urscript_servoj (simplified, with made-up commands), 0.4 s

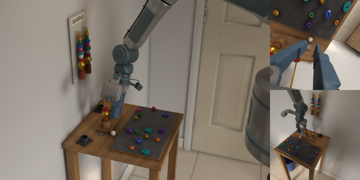R joints -16 62 86 26 27 -25, 633 223 902, 6 22 -97, -32 93 19, 25. Torso joints 364. Base. Camera -44 1178 1609, 47 -76 -45, -85 -53 1
servoj([-0.2769, 1.0880, 1.4991, 0.4525, 0.4751, -0.4396])
rq_move(185)
set_torso([0.364])
set_base([0.000, 0.000, 0.0000])

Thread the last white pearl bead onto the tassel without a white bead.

servoj([-0.2691, 1.1854, 1.4715, 0.6940, 0.3799, -0.6328])
